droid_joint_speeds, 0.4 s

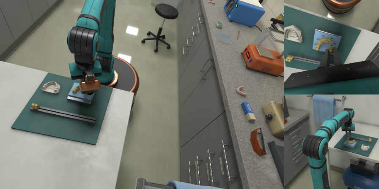R joints -25 -8 107 0 81 -24, 522 219 89, 0 0 -100, -76 65 0, 13. Camera 879 528 673, -62 -12 -78, -45 87 22

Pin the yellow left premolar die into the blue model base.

[0.00, 0.00, 0.02, 0.00, -0.03, 0.00, 1.00]
